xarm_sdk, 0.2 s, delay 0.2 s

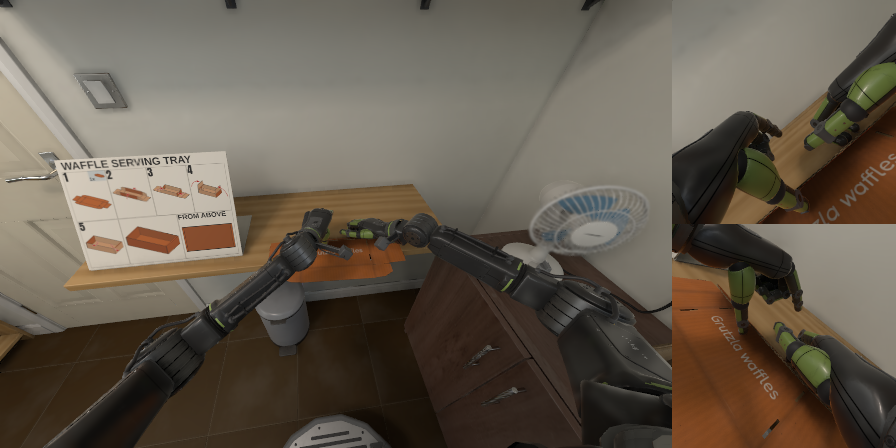R 569 -141 2, 13 28 -95, 86 45 25, 0, tips 65 95 80, 24 82 104, 5 84 111, -13 79 106, -32 69 91. L 615 -48 45, 52 -20 -83, -79 26 -56, 60, tips 14 4 125, 15 -99 125, 6 -44 74, -10 -40 66, -22 -39 60. Base. Head -7 42. Camera 103 -11 526, 74 -9 -67, -12 -99 0
right.set_servo_cartesian([569.4, -140.8, 2.4, 165.4, -10.9, 120.2])
right.set_gripper_position(0)
right.move_thumb(64.6, 95.3, 80.0)
right.move_index(23.6, 82.3, 103.9)
right.move_middle(5.0, 84.2, 111.4)
right.move_ring(-13.1, 78.6, 105.6)
right.move_little(-31.7, 68.7, 91.2)
left.set_servo_cartesian([615.0, -48.4, 45.0, -146.0, -1.2, -109.2])
left.set_gripper_position(534)
left.move_thumb(14.5, 3.8, 125.3)
left.move_index(14.8, -99.4, 125.4)
left.move_middle(6.2, -43.6, 74.0)
left.move_ring(-9.9, -40.4, 66.2)
left.move_little(-21.7, -39.1, 60.1)
base.move(0.0, 0.0, 0.0)
head.move(-6.9, 41.9)

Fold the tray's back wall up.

right.set_servo_cartesian([576.5, -144.1, 38.6, 160.9, -10.4, 121.3])
right.move_thumb(64.0, 96.1, 79.9)
right.move_index(23.6, 75.7, 104.2)
right.move_middle(5.0, 84.2, 111.3)
right.move_ring(-13.2, 78.3, 105.9)
right.move_little(-31.8, 69.2, 91.6)
left.set_servo_cartesian([615.5, -47.6, 30.8, -145.5, -1.1, -108.9])
left.set_gripper_position(623)
left.move_thumb(17.4, 14.0, 122.1)
left.move_index(14.9, -99.7, 124.9)
left.move_middle(6.2, -43.7, 74.0)
left.move_ring(-10.0, -40.6, 66.4)
left.move_little(-21.5, -39.1, 60.2)
base.move(0.1, 0.1, 0.0)
